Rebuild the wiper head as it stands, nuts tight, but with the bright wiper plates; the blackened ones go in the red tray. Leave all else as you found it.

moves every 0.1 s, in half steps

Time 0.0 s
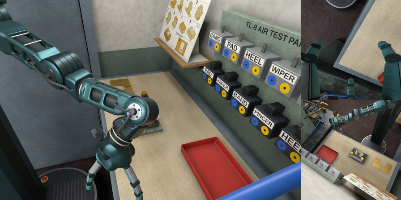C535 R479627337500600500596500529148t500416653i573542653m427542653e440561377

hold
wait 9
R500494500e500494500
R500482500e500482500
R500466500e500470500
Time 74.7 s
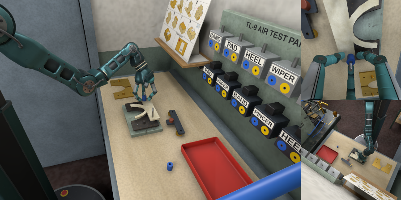C535 R494639460500600499408500539035t500474652i523513652m477513652e435596420

hold
Rt500502500i498499500m502499500
Rt500507500i493496500m507496500
Rt500503500i498499500m502499500
Rt500503499i495497498m505497498
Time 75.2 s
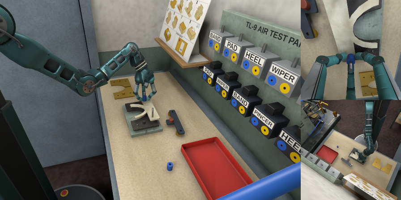C535 R494639460500600499408500539025t500479652i518510651m482510651e435596420

Rt500501500i499499500m501499500
Rt500503501i497498501m503498501
Rt500503501
Rt500504500i496498500m503498500
Rt500503499i496498498m504498498
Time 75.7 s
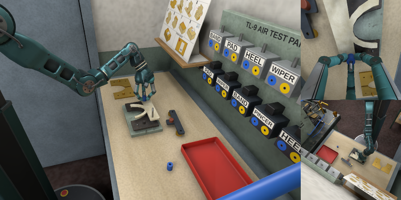C535 R494639460500600499408500539019t500482653i515509653m484509653e435596420

Rt500506497i492496496m508495496
R500498500t500505498i493496497
R500482500m506496497
R500462500
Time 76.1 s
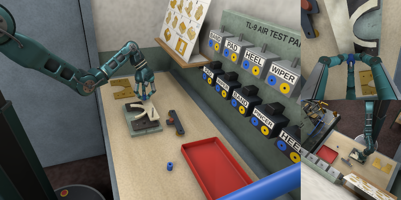C535 R494636460500600499408500540017t500483652i514508652m485508652e435595420

R500448500
R499444498
R500450500
R500458500
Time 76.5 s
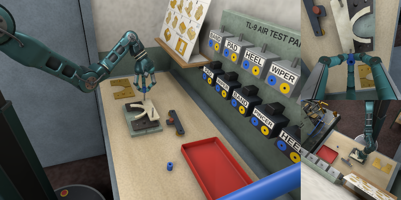C535 R494625460500600500408500539017t500483652i514508652m485508652e437593422

R500460497
R502458493t500505498i493496497m507496497
R505468482
R509484468i493496496
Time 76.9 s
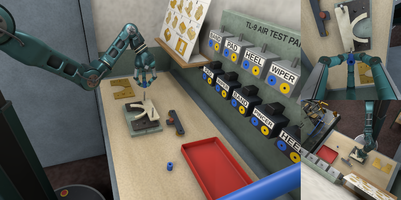C535 R495617458500600499408500539017t500483652i514508652m486508652e439591423

R512498450
R517508437t500506497
R522514422
R525516410i492495496m508495496
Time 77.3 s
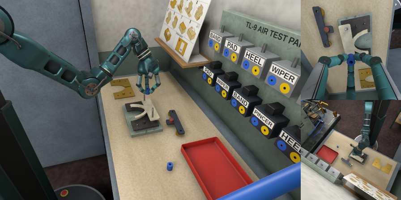C535 R499619443500600500408500539016t500483652i514508652m485508652e440595415

R526516403
R528516401
R528516401
R526518403
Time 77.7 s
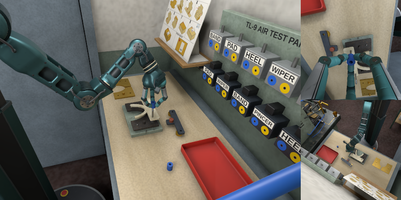C535 R505623421500600500408500539016t500483652i514508652m486508652e440600403

R523526405m509495496
R523536411
R517560432
R512582455
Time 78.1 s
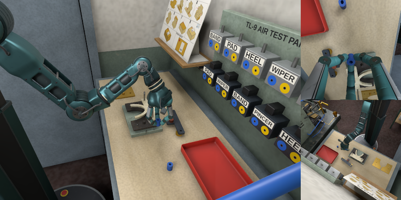C535 R510634404499600500408500539016t500483652i514508652m486508652e438604393

R506588479
R503584495
R500570500
R498550501
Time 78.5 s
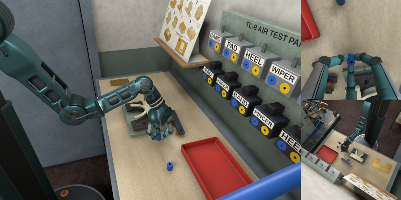C535 R510650402499600499408500539016t500483652i514508652m486508652e433607391

R498534501
R500522500
R500512500
hold
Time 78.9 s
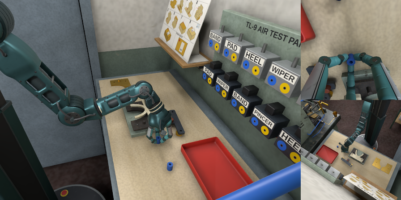C535 R510654402500600499408500539016t500483652i514508652m486508652e432607390

hold
R500500500t500503499i496497498m504497498
Rt500501500i499500500m500500501
R500498500t500499500i501500500m499500500
R500494500t500498500i501501500m499501500
R500482500t500498499i502501499m498501499
R500464500t500497500i502501500m498501500
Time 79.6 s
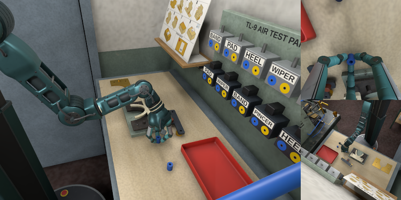C535 R510652402500600499408500539021t500481652i516509652m484509652e432607390

R500444500t500492500i508504500m492505500
R500426503t500486500i512507500m488507500
R499416511500504500500t500483500i515509500m485509500
R497414524500506500500t500482500i516509500m484509500
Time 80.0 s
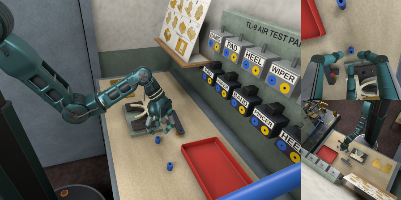C535 R510637403500600499409501541047t500467652i527516652m473516652e436605392

R493422546501510502500t500482500i517510500m483510500
R491438566500516503500i512507500
R489460581498520501500
R485478590500520500500
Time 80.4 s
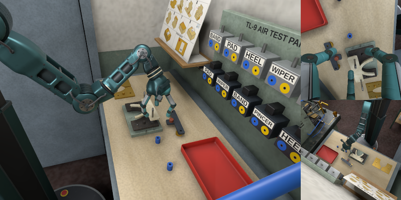C535 R508624417500600499414500550083t500450652i543525652m457525652e442600401

R485492593500520500500
R487498591500522500500
R487502586500520500500
R488502571501516502500
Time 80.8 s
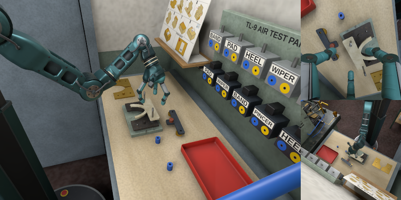C535 R505623436500600499423501563084t500449652i544525652m456525652e443594413

R492502552501512502500
R496500535500508500500
R497500518
hold
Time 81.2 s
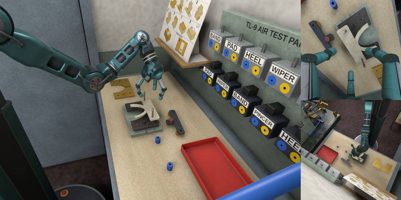C535 R503623445500600499427501568084t500449652i544525652m456525652e444591418

hold
hold
hold
hold
hold
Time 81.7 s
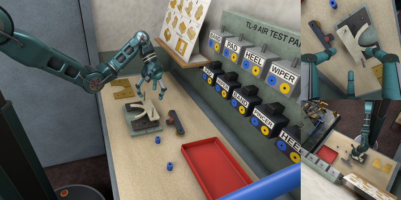C535 R503623445500600499427500568084t500449652i544525652m456525652e444591418

R500516500
R500534500
R500552500
R500562500
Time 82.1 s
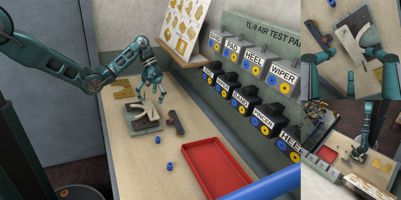C535 R503630445500600499427500568084t500449652i544525652m456525652e443593417

R499562498
R499556498
R502542499
R500528500
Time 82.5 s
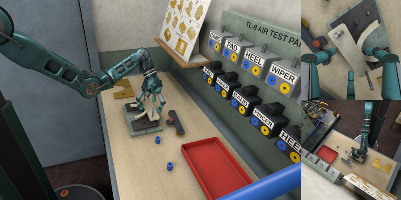C535 R503642445500600499427500568084t500449652i544525652m456525652e441595415

R500514500
hold
hold
Rt500503500i498499500m502499500
Rt500509500i493496500m507496500
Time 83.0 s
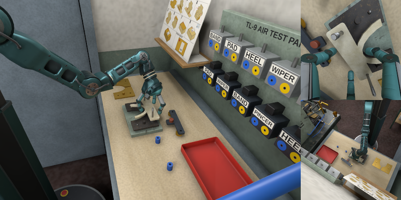C535 R503644445500600499427500568082t500451652i543525652m457525652e440595415

Rt500512500i490494500m510494500
Rt500501500i499499500m501499500
Rt500505500i493496499m507496499
Rt500511498i485491496m514492496
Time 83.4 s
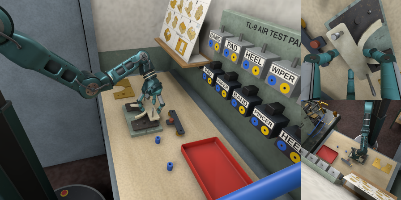C535 R503644445500600499427500568067t500459652i537521652m464521652e440595415

Rt500519495i476486492m524486492
Rm520488493
R500496500t500516495i474485491m520489493
R499482498t500514497i474485492
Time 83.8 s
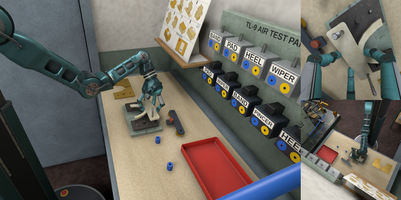C535 R504643445500600499427500568057t500466651i537521652m471517651e440595415

R499464498m518490494
R497452500t500511497m517491494
R497446500t500508497i477487493m513494496
R497448500t500505498i480489494m509496497
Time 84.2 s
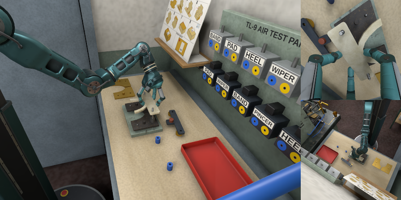C535 R504633445500600499427500568056t500467651i538522653m471516651e442594416

R496450498t500503499i483490495m507498498
R496454498t500502500i484491496m506499499
R497456497m507499498
R503458492t500505499i483490496m508496498
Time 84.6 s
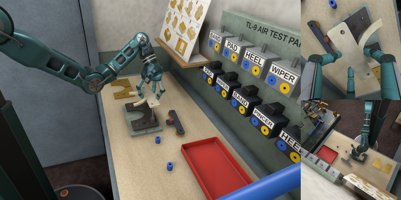C535 R503623445500600500427500568058t500466652i538522653m471517651e443592418

R507464481
R511482467t500504498i484491496m507496498
R515500453t500503499i485491497m505497499
R519510433500500503500t500502499i486492497
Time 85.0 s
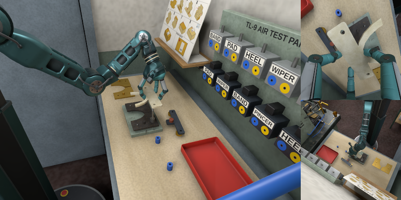C535 R506621436500600499427500568058t500466651i538522653m471517651e445592415

R521514418t500503499i484491496m506497498
R525516407t500504499i483490496m507496498
R526518403498500501500t500505499i482490496m508495498
R528518401m509495497
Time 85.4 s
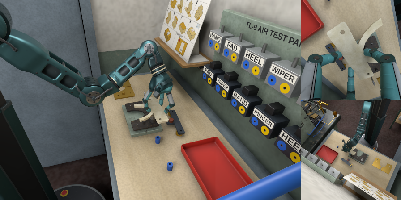C535 R512624416498600499427499568057t500466651i538522653m471517651e446596404

R527518400498502501500
R525518401t500504499i483490496m507496498
R525520407498500501500t500503499i484491496m505497498
R523530416t500502500i485492497m504498499
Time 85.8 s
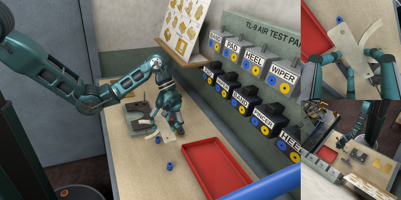C535 R518629395497600499427498568057t500466651i538522653m471517651e448598394

R519546433i486492497
R510564460i485492497
R504576483
R502566496t500502499i486492497
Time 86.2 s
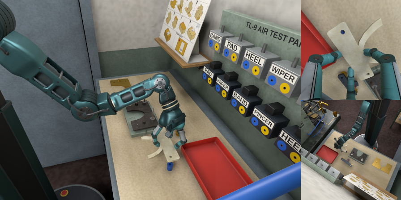C535 R520644387496600499427498568058t500466652i538522653m471517651e446600388

R500550500i487492497m504498499
R498534501t500501499i487493497m503499499
R498524501t500502499i487492497m504498499
R500512500t500504499i484491496m506497498
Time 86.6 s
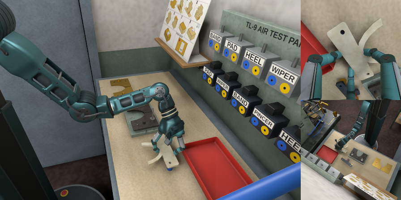C535 R520651387497600498427499568058t500466651i538522653m471517651e444601388

Rt500506498i481489495m509495497
Rt500507499i480489495m510494497
Rm510495497
Rt500504499i485492497m507496498
R500500500t500501499i495497499m502499499
R500498500t500499499i501500500m499500500
Rt500498500m499501500
R500494500t500498500i501500500m498501500
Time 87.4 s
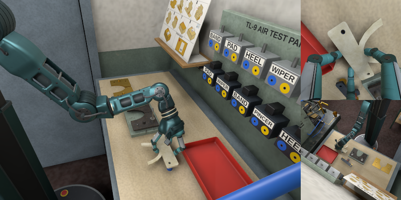C535 R520650387497600498427499568060t500466651i540523653m470517651e444601388

R500478500t500497500i501501500m497501500
R500458503t500492501i504502500m493504501
R496436511500496500500t500489501i505503500m490506501
R493422522500488500500t500491501i503502499
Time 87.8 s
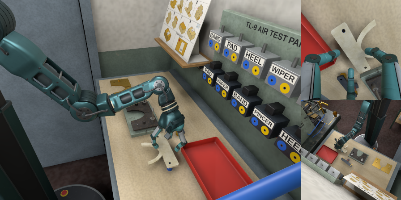C535 R519642388497600498426499568073t500458652i544525653m464521652e445600389

R484428543500478500500t500495501i500500499
R475444562501470502500i497498500
R471460573501464502500t500499500m498501500
R472470575502462499500t500499500i498499500
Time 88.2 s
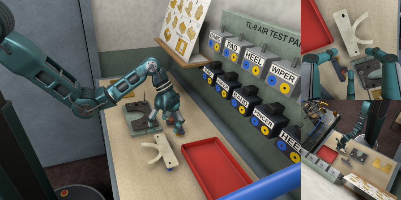C535 R515629400498600498414499551079t500453653i542525653m459524652e444600393

R471474573502464499500
R472472572502464499500
R474474571503464500500
R474476568503466500500
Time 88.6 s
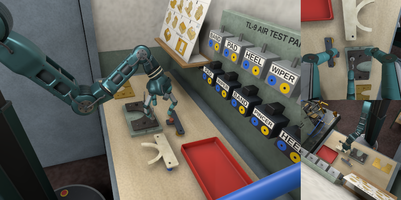C535 R508623416499600499403500525079t500452652i542524652m458524652e441601399

R478478557502472499500
R483484544502478499500
R490496528501486502500
R495508515501492502500
